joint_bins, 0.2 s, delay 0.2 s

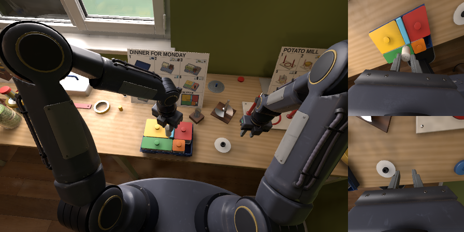R joints -6 39 -28 111 -4 28 -11, 419 -300 103, 0 0 -100, -1 -100 0, 32. L joints -9 37 20 114 -43 48 32, 383 61 181, 1 1 -100, -47 -88 -1, 26. Torso joints 577. Base. Head 5 57. Camera 43 6 797, 54 5 -84, 9 -100 0

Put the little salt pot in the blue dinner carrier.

128 128 128 128 128 128 128 75 117 144 132 119 122 130 143 0 128 128 128 128 128 128
